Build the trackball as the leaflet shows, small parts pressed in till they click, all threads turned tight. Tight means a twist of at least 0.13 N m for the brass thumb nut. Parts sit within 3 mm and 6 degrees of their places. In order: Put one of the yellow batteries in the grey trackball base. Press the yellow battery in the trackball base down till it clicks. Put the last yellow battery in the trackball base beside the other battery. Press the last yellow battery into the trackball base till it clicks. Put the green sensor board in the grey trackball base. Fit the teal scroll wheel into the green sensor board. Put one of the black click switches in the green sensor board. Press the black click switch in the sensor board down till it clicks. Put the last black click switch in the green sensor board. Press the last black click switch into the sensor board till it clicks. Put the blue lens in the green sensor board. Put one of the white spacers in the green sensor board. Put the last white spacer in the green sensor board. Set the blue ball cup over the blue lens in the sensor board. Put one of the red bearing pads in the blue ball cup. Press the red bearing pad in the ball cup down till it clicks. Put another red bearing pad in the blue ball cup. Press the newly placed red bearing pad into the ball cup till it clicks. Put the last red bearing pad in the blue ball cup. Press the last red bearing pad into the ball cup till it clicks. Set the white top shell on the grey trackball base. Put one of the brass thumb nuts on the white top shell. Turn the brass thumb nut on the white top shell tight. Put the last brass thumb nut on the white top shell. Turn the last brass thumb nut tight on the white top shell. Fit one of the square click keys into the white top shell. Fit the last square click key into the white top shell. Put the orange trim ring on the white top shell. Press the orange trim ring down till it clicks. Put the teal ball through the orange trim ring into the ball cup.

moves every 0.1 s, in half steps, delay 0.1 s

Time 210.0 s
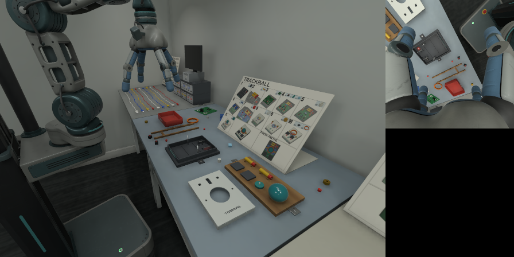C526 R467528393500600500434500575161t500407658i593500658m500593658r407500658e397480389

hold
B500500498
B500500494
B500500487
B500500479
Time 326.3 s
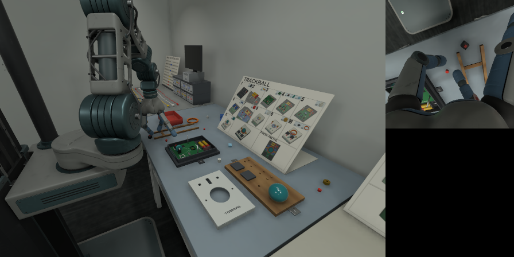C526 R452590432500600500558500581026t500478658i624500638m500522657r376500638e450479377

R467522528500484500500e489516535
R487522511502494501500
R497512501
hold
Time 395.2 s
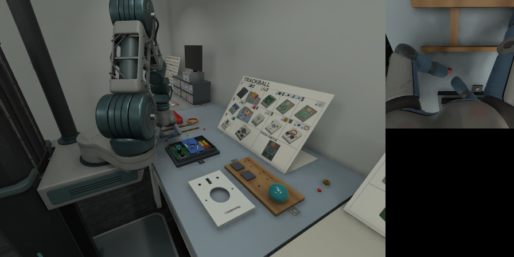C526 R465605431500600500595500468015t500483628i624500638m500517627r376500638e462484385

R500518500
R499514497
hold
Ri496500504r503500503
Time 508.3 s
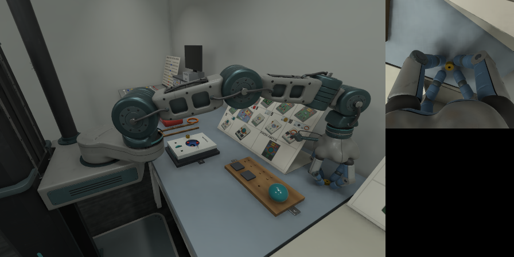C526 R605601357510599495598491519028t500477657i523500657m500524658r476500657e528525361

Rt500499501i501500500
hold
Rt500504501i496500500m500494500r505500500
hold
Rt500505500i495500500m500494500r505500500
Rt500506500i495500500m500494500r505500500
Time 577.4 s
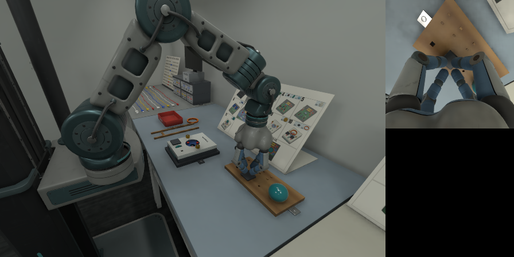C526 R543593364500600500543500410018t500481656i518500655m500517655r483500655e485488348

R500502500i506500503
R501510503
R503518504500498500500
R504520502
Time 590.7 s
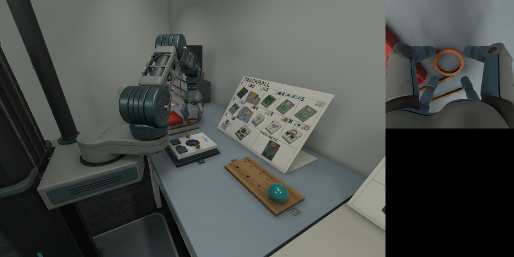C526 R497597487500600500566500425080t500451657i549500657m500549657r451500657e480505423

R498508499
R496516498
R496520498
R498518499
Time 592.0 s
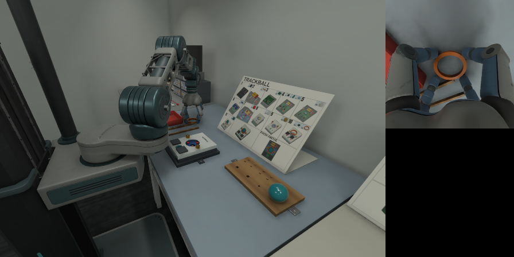C526 R497601487500600500566500425070t500456657i545500657m500544657r455500658e480506423

Rt500505500i495500500m500495500r505500500
Rt500499500i501500500m500499500r505500500
Rt500502499i496500499m500495499r504500499
Rt500505499i491500498m500491498r508500498
Rt500506499r507500498
hold
hold
Rr507500498
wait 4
R500498500
R500496500
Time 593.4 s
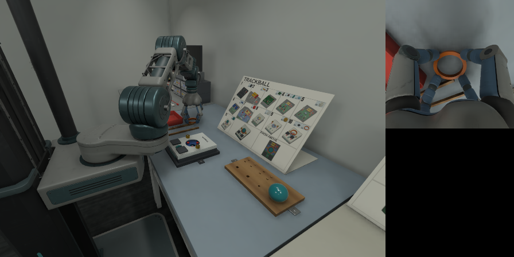C526 R497601487500600500566500425063t500460657i541500657m500541658r460500657e480506423

R500492500
R500490500
R500486500
R500486500
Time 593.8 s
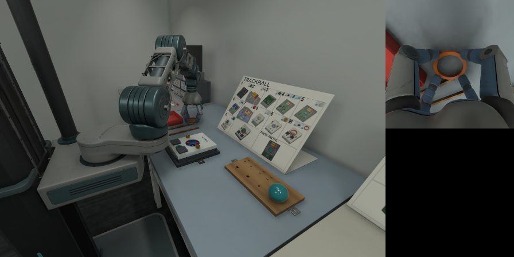C526 R497600487500600500566500425063t500460657i541500657m500541658r460500657e480505423

R500490500
hold
hold
hold
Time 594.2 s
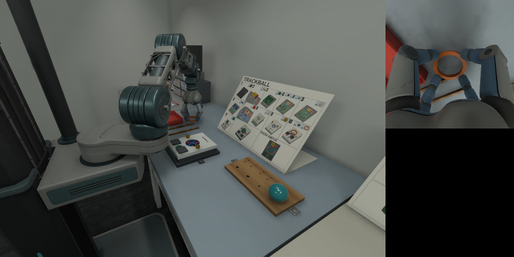C526 R497598487500600500566500425063t500460657i541500657m500541658r460500657e480504423

R500484491501498498500
R500470478501496498500
R501470446500490500500
R500478419499484502500
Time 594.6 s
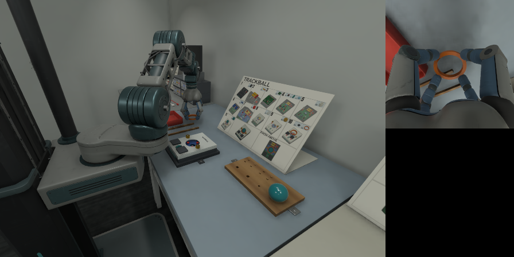C526 R497594483501600500567500426063t500460657i541500657m500541658r460500657e479502420

R499480400500482500500
R498480393500480500500
R498480393499480502500e483464407
R500480394497480501500
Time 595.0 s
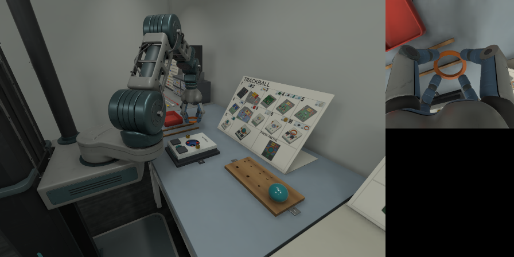C526 R497589462501600501577500436063t500460657i541500657m500541658r460500657e477493403

R501480392497480501500
R500480394497480501500
R501482392499480502500
R501480392499480502500
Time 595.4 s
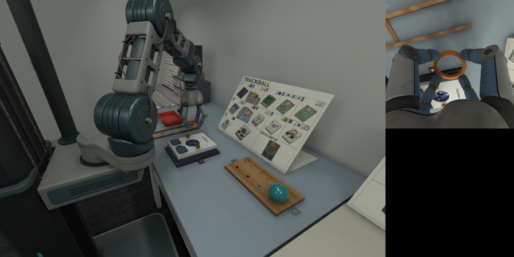C526 R497585439500600501586500449063t500460657i541500657m500541658r460500658e473485383

R500480394497480501500
R499482395497482501500
R499494407498482499500
R501508421500484500500
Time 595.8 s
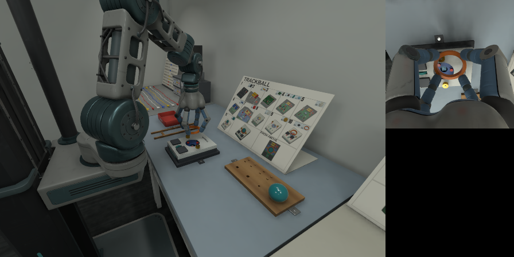C526 R497582416500600501592500462063t500460657i541500657m500541658r460500657e466479365

R501524451
R500534478497498501500
R501524494
R500508500
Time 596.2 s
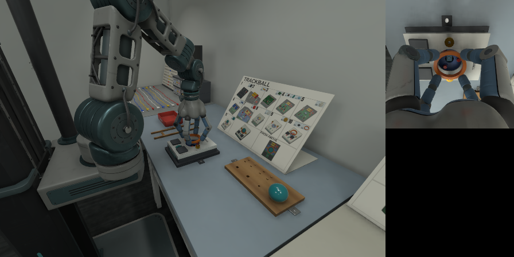C526 R497587407500600500595500467063t500460657i541500657m500541658r460500658e464478359

hold
hold
hold
Rm501492498
R500504500
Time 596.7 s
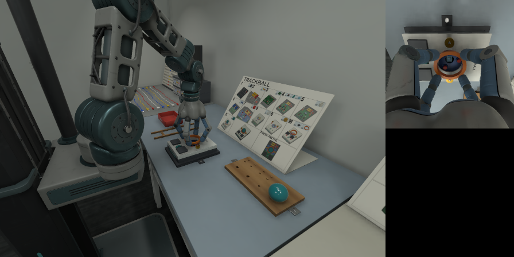C526 R497587407500600500594500467063t500460657i541500657m500541658r460500658e464478360

R499510502
R497514501t500504499m501492498
R498514499m501492498
R500510500m501492498
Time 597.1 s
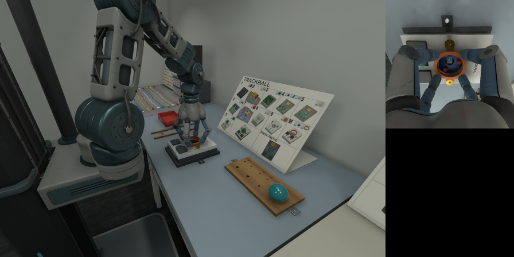C526 R497589407500600500594500467063t500460657i541500657m500541658r460500658e465478361

R500504500m501492498
Rm501492498
Rm501492498
Rm501492498
Rt500502499i496500499m501496499r503500499
Rt500501500i499500500m500501500r499500500
Rt500498500i502500500m500502500r498500500
Rt500496500i504500500m500504500r496500500
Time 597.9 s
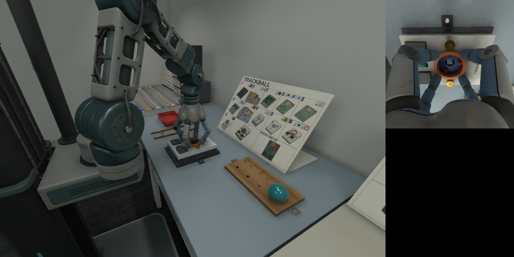C526 R497590407500600500594500467065t500459657i542500658m500542658r458500658e465479362

Rt500495500i505500500m500504500r496500500
Ri503500500r496500500
Rr498500500
hold
R500496500
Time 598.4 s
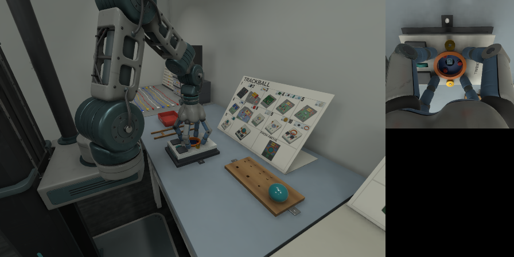C526 R497590407500600500594500467074t500454657i546500658m500546658r454500658e465479362

R500488500
R500482500
R500480500
R500484500
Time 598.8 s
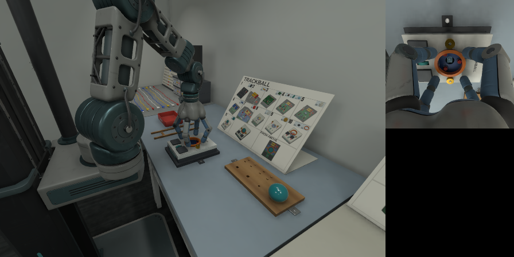C526 R497587407500600500594500467074t500454657i546500658m500546658r454500658e464478361

hold
hold
hold
Rt500512500i488500500m500488500r512500500
hold
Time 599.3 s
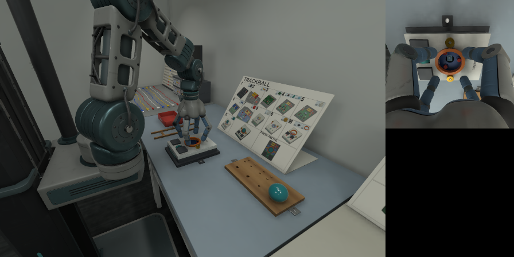C526 R497586407500600500594500467073t500454657i546500658m500546658r454500658e464478360

Rt500512500i488500500m500487500r513500500
Rt500504499i493500498m500493498r507500498
Rt500514494i478500491m500478491r522500491
Rt500505499i492500498m500492498r508500498
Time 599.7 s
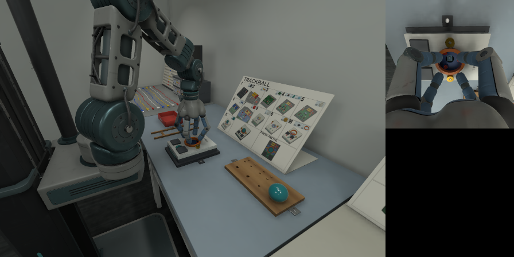C526 R497586407500600500594500467045t500468657i532500657m500532657r468500657e464478360

Rt500511496i484500493m500483493r517500493
Rt500496502i503500502m500503502r497500502
Rt500494503i510500504m500510504r489500504
Ri513500506
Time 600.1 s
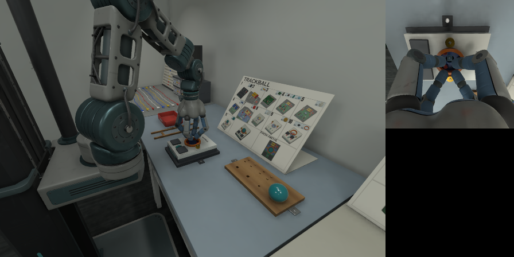C526 R497586407500600500594500467026t500475655i520500653m500520653r480500653e464478360

hold
hold
Rr499500501
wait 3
R500504500
R500512500
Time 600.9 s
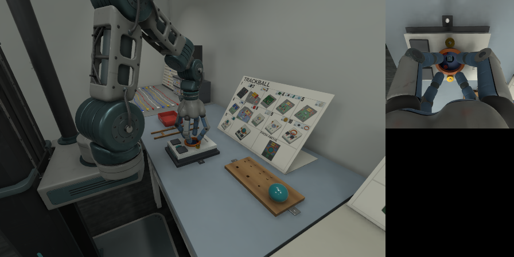C526 R497586407500600500594500467042t500470657i531500658m500530657r469500658e464478360

R502518501
R502516501e503510508
R500514500
R498520499
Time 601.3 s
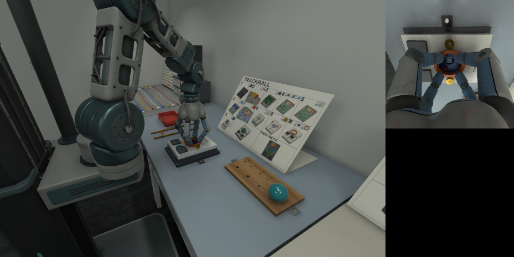C526 R497588407500600500594500467042t500470657i530500657m500530657r469500658e465478361

R500526500t500499500
R500530500
R498532499m500501501
hold
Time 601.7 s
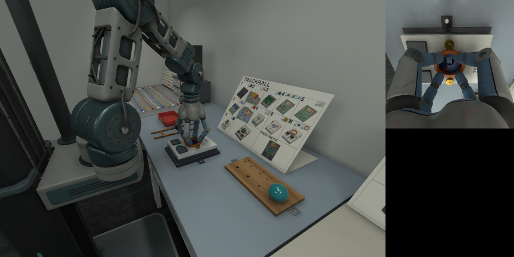C526 R497589407500600500594500467042t500470657i530500657m500530657r468500657e465479361

R499532497499500502500t500503499i494500498m500494498r506500498
Rt500507498i488500496m500488496r512500496
Rt500511496i483500493m500483493r517500493
Rt500513495i482500492m500481492r519500492
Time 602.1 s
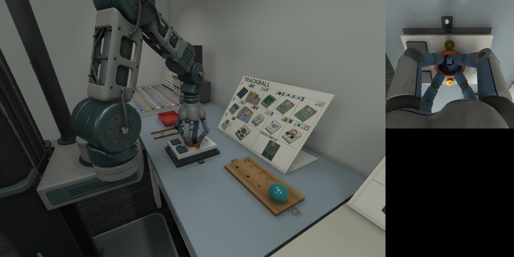C526 R496589408499600500595501468033t500473654i524500655m500525655r475500654e465479361

R507514495t500506499i491500496m500491496r509500496
R510494494t500495503i508500503m500508503r492500503
R511470492t500482505i524500507m500524507r476500507
R515452481t500479505i528500507m500527507r473500507
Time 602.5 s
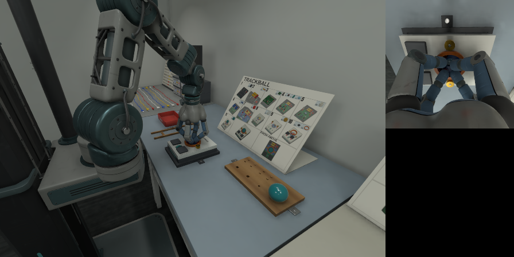C526 R497589407499600500594501467022t500476654i517500652m500517652r482500651e465479362

R534462461
R557480440i510500502
R570494424
R575498418r499500501
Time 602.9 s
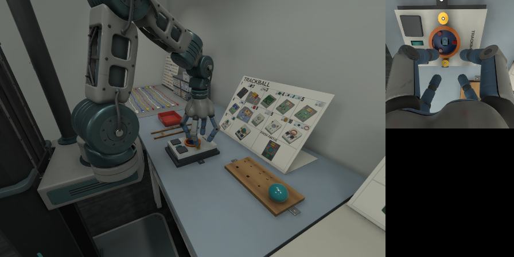C526 R506583397500600500594500467063t500459658i541500657m500540657r459500657e464478355

R576498416
R576498416
R573498417
R573498417
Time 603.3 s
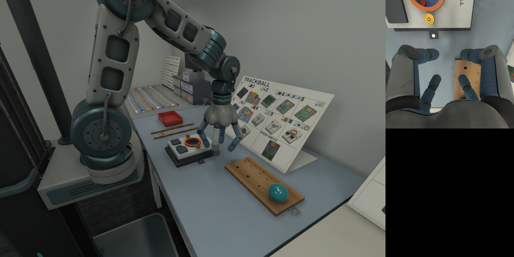C526 R523582379499600500595501467064t500458658i541500657m500541657r459500658e468479351

R573498417e533520477
R575498418
R573498417
R577498418
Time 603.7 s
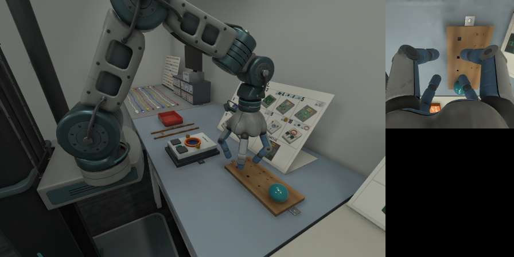C526 R539581362499600500594501467064t500458658i541500657m500541657r459500658e476483346

R574498419
R572498420
R559506436
R537520461
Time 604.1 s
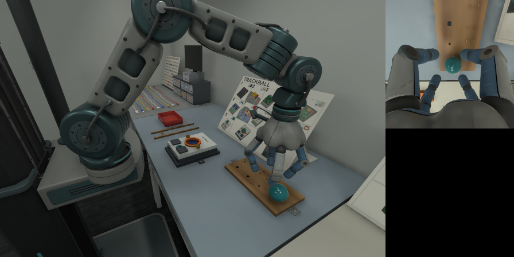C526 R555581344499600500594501467064t500458658i541500657m500541657r459500658e487488341

R517522482
R505512496
hold
hold
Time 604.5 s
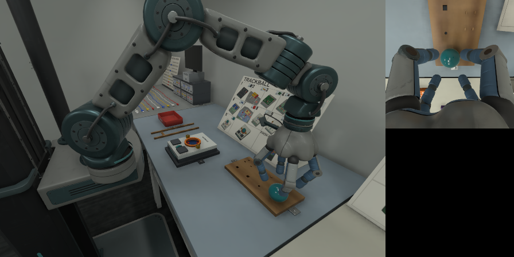C526 R558584341499600500594501467064t500458658i541500657m500541657r459500658e492491339

R500500500
R502508501
R502520501501498498500
R499526502
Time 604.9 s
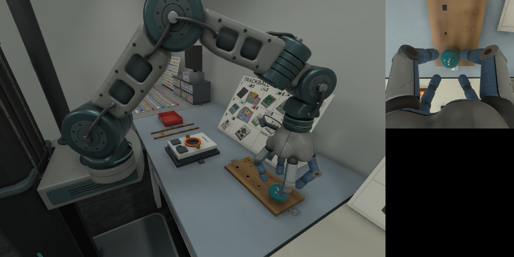C526 R558586341500600500595500467064t500458658i541500657m500541657r459500658e492491339

R499526502e504514497
R500526500
R500526500
R500522500
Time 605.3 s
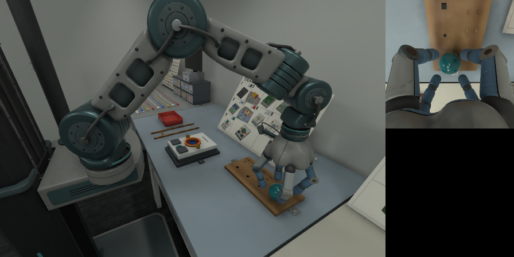C526 R558592341500600500595500468064t500458658i541500657m500541657r459500658e493494339

R500520500
R500516500
hold
R499502502
